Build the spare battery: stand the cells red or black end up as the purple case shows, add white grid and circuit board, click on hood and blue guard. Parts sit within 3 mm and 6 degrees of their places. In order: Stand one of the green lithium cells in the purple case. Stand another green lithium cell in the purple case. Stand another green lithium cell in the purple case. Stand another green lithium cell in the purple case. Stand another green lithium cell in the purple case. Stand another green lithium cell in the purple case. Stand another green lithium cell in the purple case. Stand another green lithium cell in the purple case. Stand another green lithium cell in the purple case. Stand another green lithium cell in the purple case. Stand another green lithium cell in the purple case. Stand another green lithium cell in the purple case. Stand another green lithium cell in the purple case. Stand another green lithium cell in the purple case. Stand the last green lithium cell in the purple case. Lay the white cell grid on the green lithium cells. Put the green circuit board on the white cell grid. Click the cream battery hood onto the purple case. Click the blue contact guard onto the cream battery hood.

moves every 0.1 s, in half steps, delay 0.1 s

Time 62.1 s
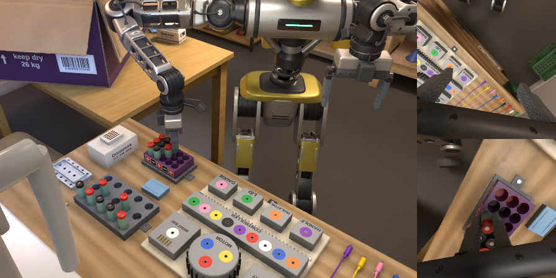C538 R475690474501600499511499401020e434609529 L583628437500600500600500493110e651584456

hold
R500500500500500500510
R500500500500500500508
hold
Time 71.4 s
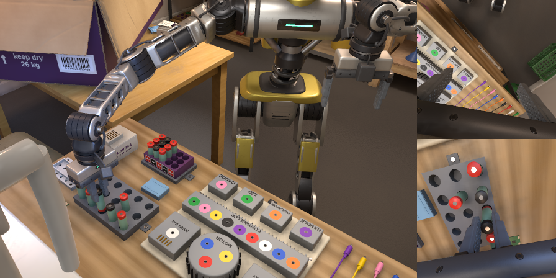C538 R432683417500600500438500422020e450628487 L583628437500600500600500493110e651584456

R542430543
R560458563
R571482573
R576496577
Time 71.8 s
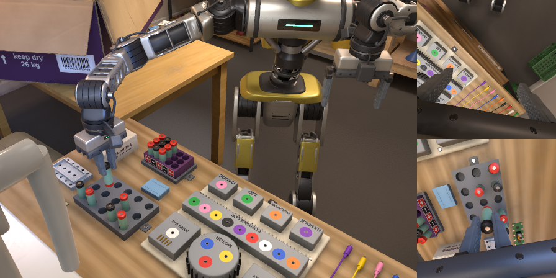C538 R439667425499600499438499422020e443624497 L583628437500600500600500493110e651584456

R576500577
R576502577
R576502575
R576502577
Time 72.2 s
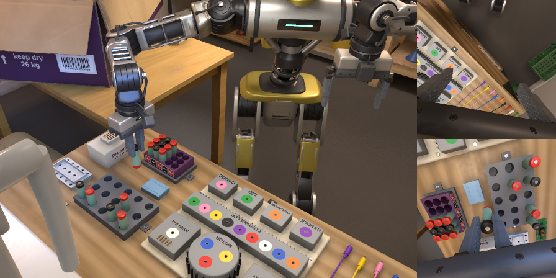C538 R455667441499600500438499422020e437622511 L583628437500600500600500493110e651584456

R576502577
R571514573501502498500
R563536566
R544554553
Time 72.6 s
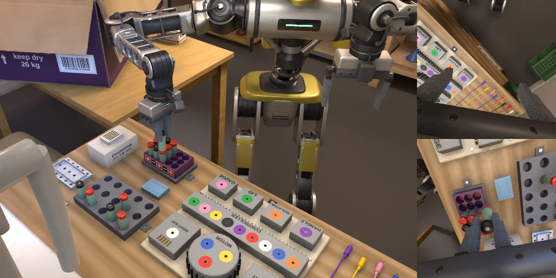C538 R470668457499600499437499422020e435616520 L583628437500600500600500493110e651584456

R519560529
R503550510
R497526501501500498500
hold
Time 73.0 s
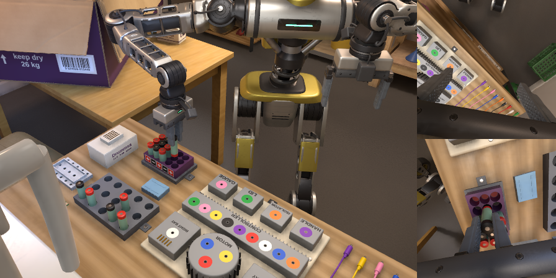C538 R476679465500600500437500422020e435616523 L583628437500600500600500493110e651584456

hold
hold
hold
R500506500
R499514502
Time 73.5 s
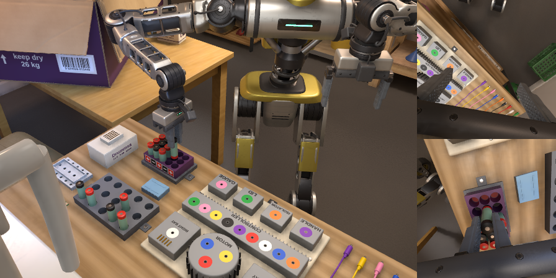C538 R476680465500600500437500422020e435616523 L583628437500600500600500493110e651584456

R499528504
R499540502
R500542500
R500534500
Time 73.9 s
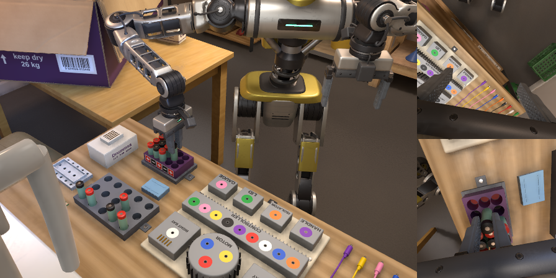C538 R476687465500600500437500422020e435617523 L583628437500600500600500493110e651584456

R500518500
R500506500
hold
hold
R500500500500500500510
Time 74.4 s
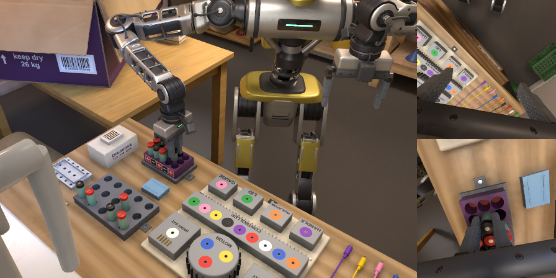C538 R475690465500600500437500422020e435619522 L583628437500600500600500493110e651584456

R500500500500500500508
hold
hold
R498482499
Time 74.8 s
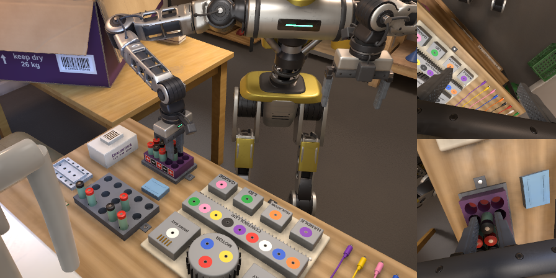C538 R475690465500600500437500422028e435619522 L583628437500600500600500493110e651584456

R497452497
R485438477500500500506
R466448447
R450470424500500500500
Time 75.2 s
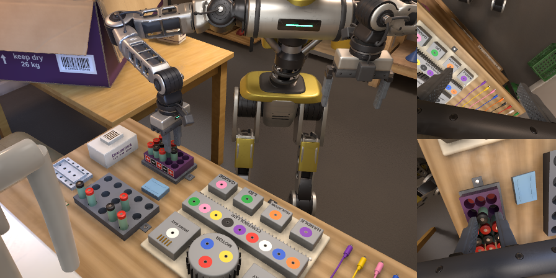C538 R473681462500600500437500422034e435617523 L583628437500600500600500493110e651584456

R443490413
R442498410
R441502412
R441502412
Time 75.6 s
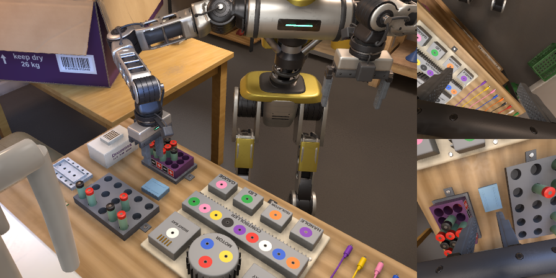C538 R461678443501600500437501422034e437624513 L583628437500600500600500493110e651584456

R440504409
R440504409
R440504409
R444516415
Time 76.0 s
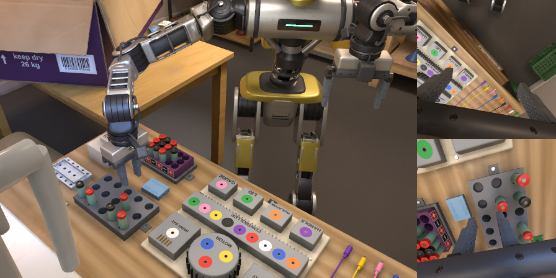C538 R449679424501600501437501422034e444630498 L583628437500600500600500493110e651584456

R450538424
R463554446
R480560473
R492546493
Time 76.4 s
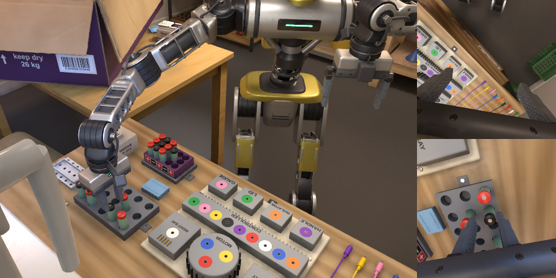C538 R440687411501600501437501422034e454630482 L583628437500600500600500493110e651584456

R497524501
hold
hold
hold
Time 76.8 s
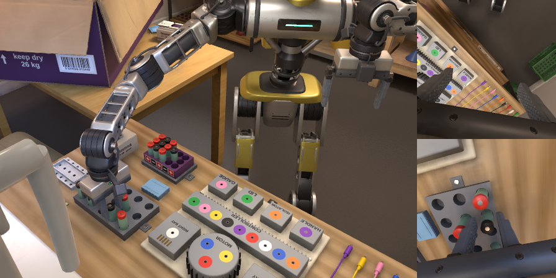C538 R440691411500600500437500422034e456631481 L583628437500600500600500493110e651584456

R500500500500500500481
hold
hold
hold
R500480500500498500494
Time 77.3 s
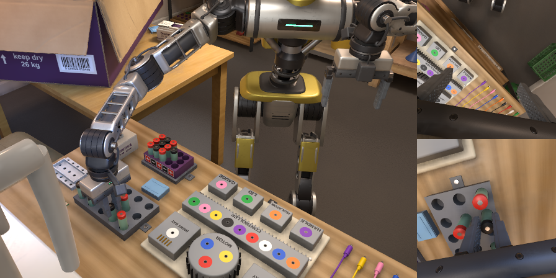C538 R440691411500600500437500422020e456631481 L583628437500600500600500493110e651584456

R500446500500494500500
R503416503500486500500
R510398512500478500500
R523410534500474500500
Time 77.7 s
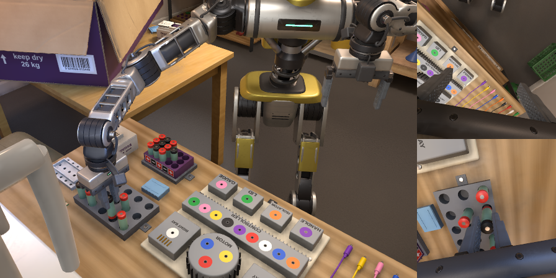C538 R440681411500600500441500419020e454628482 L583628437500600500600500493110e651584456

R541438562500474500500
R557470583503472499500
R564488592503472499500
R567498595501472498500
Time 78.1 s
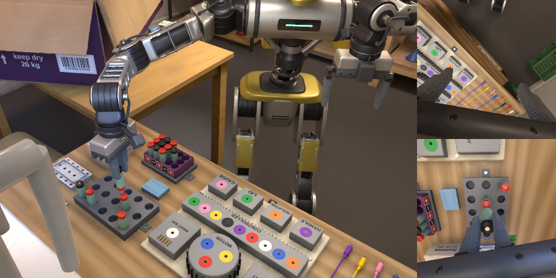C538 R448667422499600500458499409020e445625493 L583628437500600500600500493110e651584456

R567502595501472498500
R567502595503474499500
R567502595503474499500
R567500595501472498500
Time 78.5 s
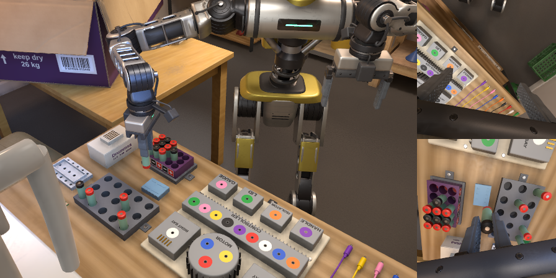C538 R461667442499600500477499403020e438622510 L583628437500600500600500493110e651584456

R567500595501472498500
R564512592501472498500
R557532583501474498500
R541552562501478498500
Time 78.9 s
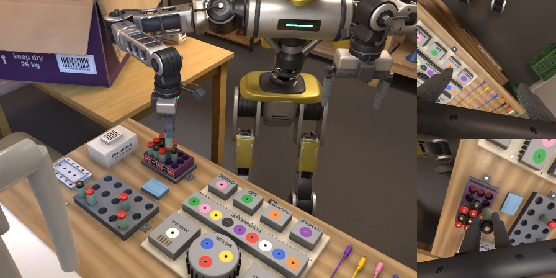C538 R475668462499600499498499400020e435614522 L583628437500600500600500493110e651584456

R517564530501484498500
R500552506501490498500
R498526499
R500506500500500500500
